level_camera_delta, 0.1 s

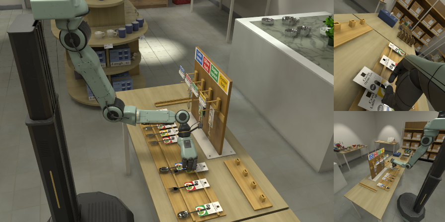R 142 1161 1233, 0 100 0, 20 0 -98, 2, tips 22 41 128, 24 71 130, 7 52 89, -13 48 80. Base. Camera 1201, 1 55 83, 100 -2 0

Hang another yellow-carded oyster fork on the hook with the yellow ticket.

R501516501506500500501t500500500i500500500m500500500r500500499 B500500500
